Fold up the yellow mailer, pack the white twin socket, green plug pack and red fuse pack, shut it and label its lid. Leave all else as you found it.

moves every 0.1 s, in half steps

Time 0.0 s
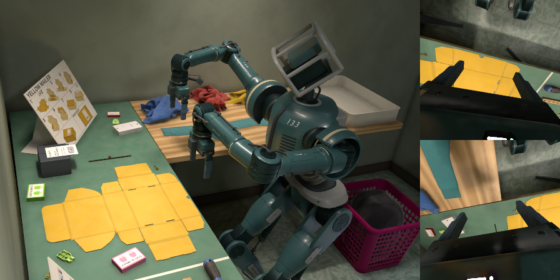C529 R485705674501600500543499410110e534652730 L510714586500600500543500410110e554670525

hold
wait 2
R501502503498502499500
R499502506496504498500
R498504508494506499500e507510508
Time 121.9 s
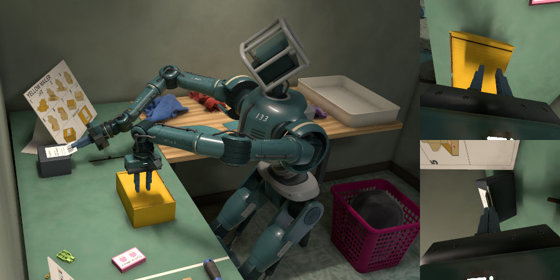C529 R387730629416539463536592516000e473677705 L464722559500600500409500459026e533661529

hold
R503484499
R502458496500500500500e502470501
R502436492498500504500e505464504
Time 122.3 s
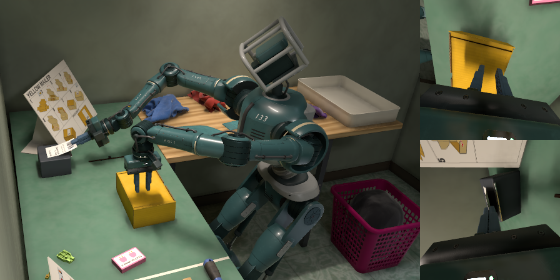C529 R387724629415539463535592516000e473674706 L464722559500600500409501459026e533661529

R502434490e506462505
R502442490
R502452490499498502500
R502472495
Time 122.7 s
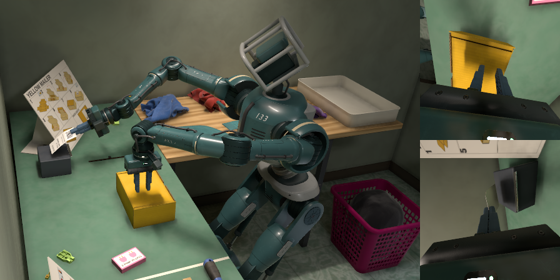C529 R387712627415537462534593516000e474668706 L464722559500600500409501459026e533661529

R500490500
hold
hold
R532498484
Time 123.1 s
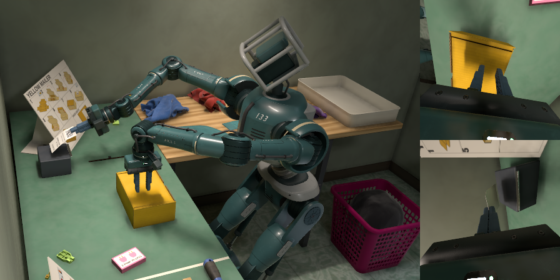C529 R388712626415537462534593515000e474667706 L464722559500600500409501459026e533661529

R565500464
R581500453
R584500451e495494487
R587500450e492490479
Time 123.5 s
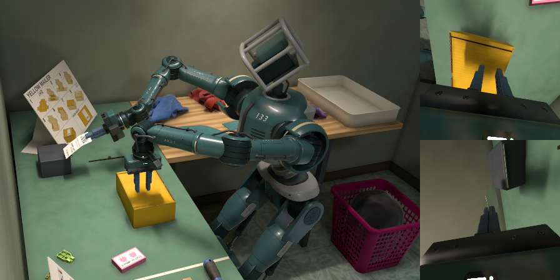C529 R406712616415537462534593516000e474667706 L464722559500600500409501459026e533661529

R590500449e490492473
R590500449e487494466
R589500450e486494458
R587502450e484494453
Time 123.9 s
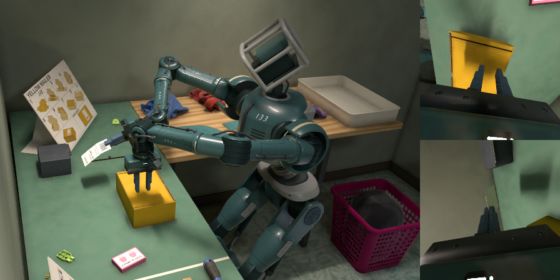C529 R426712606415537462534593516000e472665698 L464722559500600500409501459026e533661529

R590502449e484494440
R590502449e484494429
R590500449e487496423
R589500450e490498421
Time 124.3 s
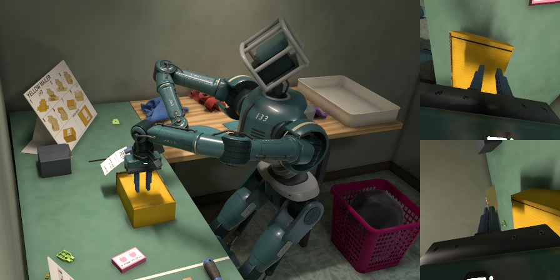C529 R446712595415537462534593516000e468664683 L464722559500600500409501459026e533661529

R586502451e494500418
R586502451e498506409
R581500453e502506413
R566500462498500499500e507504428
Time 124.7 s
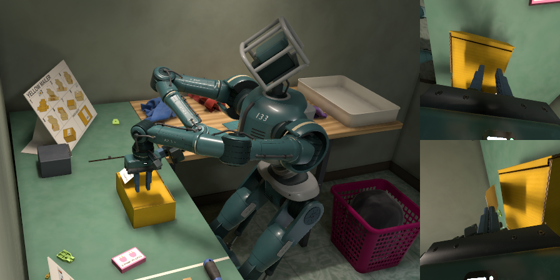C529 R464712584415537462534593516000e468665664 L464722559500600500409500459026e533661529

R547500473
R524500487
hold
R500500500
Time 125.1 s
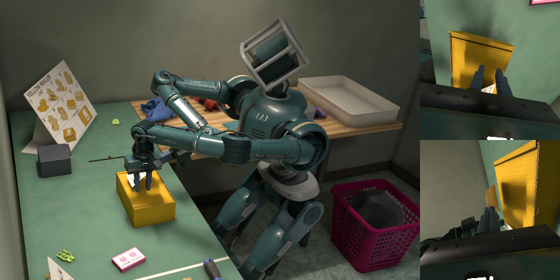C529 R469712582415537462534593515000e469666657 L464722559500600500409501459026e532661529

hold
R500502500
R500516500
R500532500
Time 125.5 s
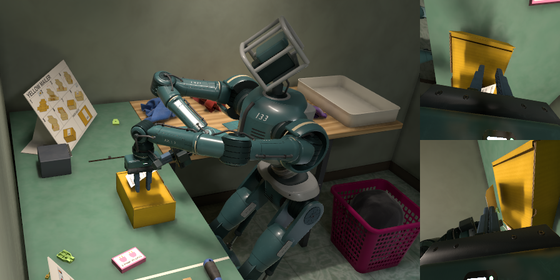C529 R469714582415537462534593515000e469667656 L464722559500600500409501459026e533661529

R501536498
R503532499 L498500504
R505532502 L488502525499500502500
R509532504 L478504549498500504500e475500539
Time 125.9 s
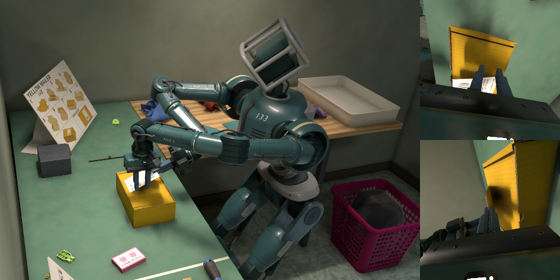C529 R470722582415537462534593515000e469672654 L462722563500600500409500459026e531661531

R508532506e502514490 L469506567498500504500e471502553
R509528504 L467510573498502504500e467506562
R505516502 L474522556
L484534535499500502500
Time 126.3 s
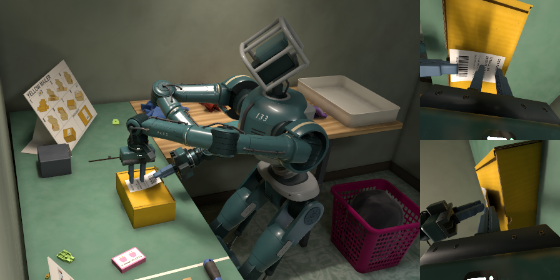C529 R472726583415537462534593515000e469675652 L456726576498600499409498460026e525663543

L492538514
L498532504
L500520500
hold
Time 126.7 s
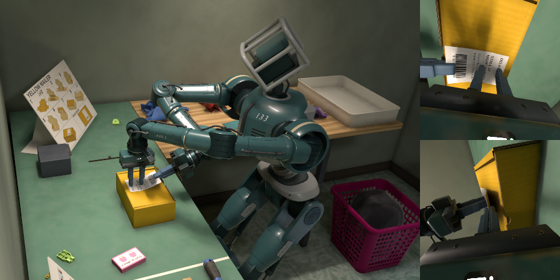C529 R472727583416538462534593516000e469675652 L456729577498600499409497459026e524666544

hold
R502492501499500502513
R504490502
R509490504
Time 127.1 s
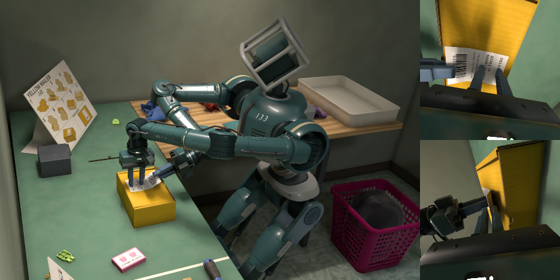C529 R471726583415537463534593516013e469674653 L456730577498600499409498459026e524666544

R521496507500500500505
R536498512
R541496521498498499536 L495512496
R507494538 L497496497
